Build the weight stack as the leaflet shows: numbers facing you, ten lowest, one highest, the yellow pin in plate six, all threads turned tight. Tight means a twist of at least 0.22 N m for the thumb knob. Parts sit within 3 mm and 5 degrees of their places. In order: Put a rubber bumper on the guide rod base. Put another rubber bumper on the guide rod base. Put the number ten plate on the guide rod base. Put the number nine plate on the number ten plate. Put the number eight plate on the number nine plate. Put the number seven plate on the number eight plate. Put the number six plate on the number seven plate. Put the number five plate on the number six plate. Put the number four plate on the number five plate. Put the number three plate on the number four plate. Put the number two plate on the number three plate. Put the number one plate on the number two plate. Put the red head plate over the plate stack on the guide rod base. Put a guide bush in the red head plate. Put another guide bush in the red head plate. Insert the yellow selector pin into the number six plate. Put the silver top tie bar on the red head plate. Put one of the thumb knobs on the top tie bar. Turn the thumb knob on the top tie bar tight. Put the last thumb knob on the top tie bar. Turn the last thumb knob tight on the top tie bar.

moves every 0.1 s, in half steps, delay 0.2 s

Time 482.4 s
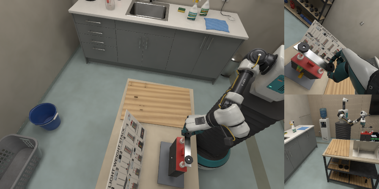C553 R568671320500600500400500509016t510525624i519567625m507545563r490542556l478541551e636674361

hold
hold
hold
Rt512528490i501475490
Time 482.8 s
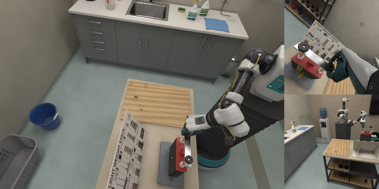C553 R568671320500600500400500507017t513524624i518567625m507545563r490542556l478541551e636674361

Rt507512497i500490497
Rt500499500i500501500
Rt500498500i500503500
Rt501496500i500505500
Rt502489499i499512500m500499504r500500503l500500502
Rt503490500i498510500m500499506r500499504l500499503
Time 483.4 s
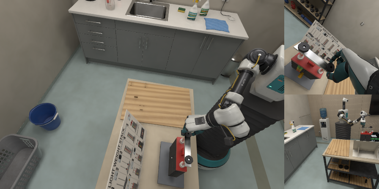C553 R568671320500600500400500507021t512521624i518569625m507545563r490542556l478541551e636674361

Rt502495500i498505500m500500506r500497504l501498506
R504496501i498501500m500500506r500499505
R504482501t500502500m500500505r500499505l500500503
R504466501i499500500m500499504r500500504l500500502
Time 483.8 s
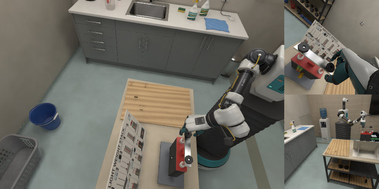C553 R568671320500600500400500508035t515512624i516579625m507544569r490540560l479540556e636674361

R504458501l500500502
R504464501r500500502
R503476500r500500501
hold
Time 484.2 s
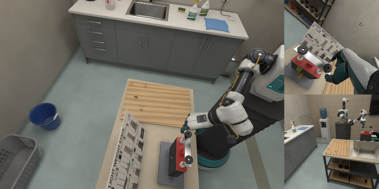C553 R568665320500600500400500508033t515514624i515579625m507543574r490540565l479540559e635671360

Rl500499500
hold
hold
R511488508496500504500
R521480518492500509500
